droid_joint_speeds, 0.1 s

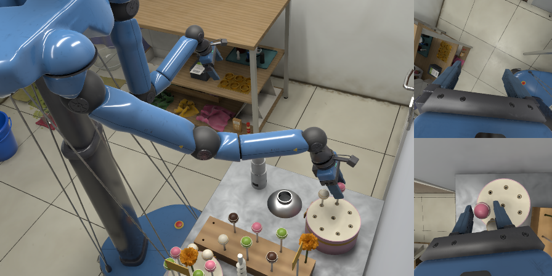R joints -8 44 46 -10 -67 -158, 759 -157 168, 40 -10 -91, -22 -98 1, 46. L joints 53 -8 121 6 -91 121, 323 499 162, 30 23 -93, -8 -96 -27, 94. Torso joints 803. Base. Camera 537 -994 1290, -14 68 -72, 99 9 -11

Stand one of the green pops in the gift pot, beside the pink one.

[0.00, -0.37, 1.01, 0.01, -0.59, -0.01, 0.51, 0.00, 0.00, 0.00, 0.00, 0.00, 0.00, 0.00, -0.001, 0.000, 0.000, 0.00]
